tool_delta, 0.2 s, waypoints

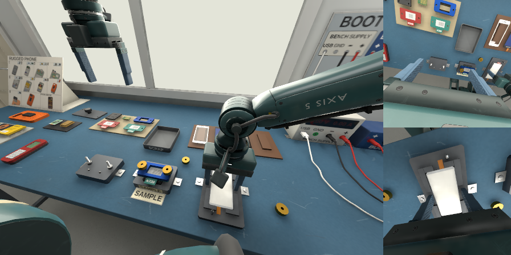R 83 325 203, 0 100 0, -98 0 22, 66. L -227 90 367, 0 100 0, 97 0 -23, 110. Base. Head 13 35. Camera 348, 0 57 82, 100 0 0

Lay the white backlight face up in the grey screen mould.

R500499501500500500504 L500500500 B500500500
